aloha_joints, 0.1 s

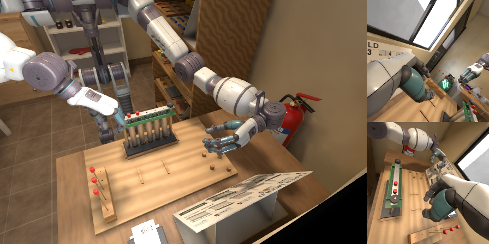R joints 112 44 -114 114 86 -36 14, 608 -35 293, -2 1 -100, 53 85 0, 24, tips 21 36 153, 34 80 155, 9 80 154. L joints 59 21 3 42 90 -104 -17, 770 276 274, -52 -78 -35, -80 59 -13, 42, tips 22 -27 153, 30 -89 155, 6 -89 154. Torso joints 560. Base. Camera 1145 -17 807, -63 32 -71, 41 91 4
[1.037, 0.363, 0.050, 0.729, 1.570, -1.817, -0.293, 0.36, 0.022, -0.027, 0.153, 0.030, -0.089, 0.155, 0.006, -0.089, 0.154, 1.961, 0.769, -1.996, 1.983, 1.496, -0.633, 0.244, 0.20, 0.021, 0.036, 0.153, 0.034, 0.080, 0.155, 0.009, 0.080, 0.154, 0.560, 0.000, 0.000, 0.000]

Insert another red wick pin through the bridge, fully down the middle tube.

[1.037, 0.363, 0.050, 0.729, 1.571, -1.817, -0.293, 0.36, 0.022, -0.026, 0.153, 0.030, -0.089, 0.155, 0.006, -0.090, 0.155, 1.906, 0.799, -1.961, 1.866, 1.667, -0.639, -0.054, 0.20, 0.022, 0.036, 0.153, 0.034, 0.080, 0.155, 0.009, 0.080, 0.154, 0.560, 0.000, 0.000, 0.000]
